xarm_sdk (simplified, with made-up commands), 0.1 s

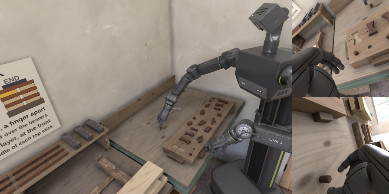R 593 -255 61, 39 -21 -90, 58 81 7, 20, tips 12 17 105, 13 62 105, 6 37 62, -8 33 55, -18 33 50. L 459 175 155, 4 -3 -100, -82 57 -5, 50, tips 13 -8 104, 20 -70 105, 6 -71 106, -8 -34 55, -18 -33 50. Base. Camera 884 708 837, -18 -86 -47, -96 27 -11
right.set_servo_cartesian([592.9, -255.3, 60.6, 175.7, 25.8, 142.3])
right.set_gripper_position(210)
right.move_thumb(12.3, 16.7, 104.7)
right.move_index(12.6, 61.5, 105.2)
right.move_middle(5.6, 36.9, 62.4)
right.move_ring(-8.0, 33.4, 55.4)
right.move_little(-18.0, 32.7, 49.7)
left.set_servo_cartesian([458.6, 174.6, 155.2, -177.2, -0.3, -125.1])
left.set_gripper_position(522)
left.move_thumb(12.8, -8.2, 104.3)
left.move_index(20.3, -70.0, 105.1)
left.move_middle(5.6, -70.6, 105.5)
left.move_ring(-8.2, -34.1, 55.3)
left.move_little(-18.0, -32.8, 49.7)
base.move(0.0, 0.0, 0.0)

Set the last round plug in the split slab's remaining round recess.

right.set_servo_cartesian([593.9, -256.5, 61.8, 175.6, 14.1, 140.3])
right.set_gripper_position(206)
right.move_thumb(12.4, 16.7, 104.7)
right.move_index(12.5, 60.6, 105.1)
right.move_middle(5.6, 37.0, 62.6)
right.move_ring(-8.0, 33.4, 55.5)
right.move_little(-17.9, 32.7, 49.8)
left.set_servo_cartesian([458.4, 174.7, 155.3, -177.2, -0.3, -125.1])
left.set_gripper_position(523)
left.move_thumb(12.1, -8.8, 104.5)
left.move_index(20.3, -69.7, 105.1)
left.move_middle(5.6, -70.1, 105.5)
left.move_ring(-8.2, -34.3, 55.4)
left.move_little(-17.9, -32.8, 49.7)
base.move(-0.1, -0.1, 0.0)
